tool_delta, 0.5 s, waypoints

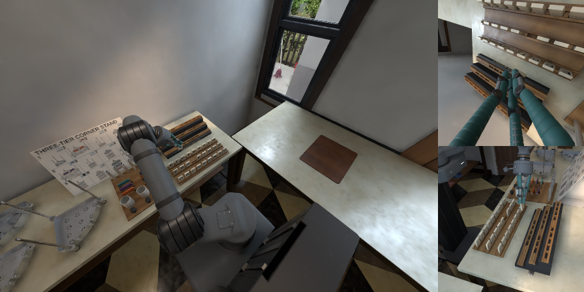R -247 687 602, 37 83 42, 20 37 -91, 10. Base. Camera 826, 0 76 65, 100 0 0

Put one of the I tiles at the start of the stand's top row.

R407388453510486511497 B500500500
